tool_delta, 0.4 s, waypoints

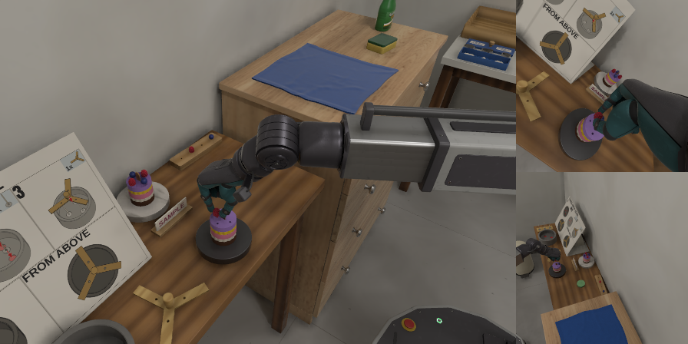R -61 573 547, 0 100 0, -88 0 48, 0, tips 15 37 122, 15 64 122, 7 34 78, -8 30 71, -17 31 63. Base. Camera 1495, 2 65 76, 100 -3 0

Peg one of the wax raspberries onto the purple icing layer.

R500499516500499500500t501506498i500495499m500500500r500499499l501500501 B500501500
